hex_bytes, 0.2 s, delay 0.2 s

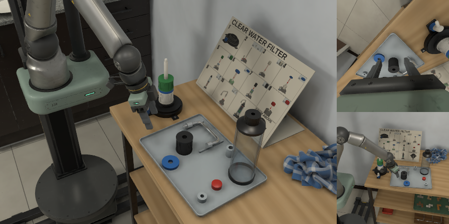R -55 780 879, 27 96 -4, 17 -1 98, 63. Base. Camera 906, 0 65 76, 100 0 0

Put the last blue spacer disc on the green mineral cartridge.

7806909227C87AE74B6CB800800800
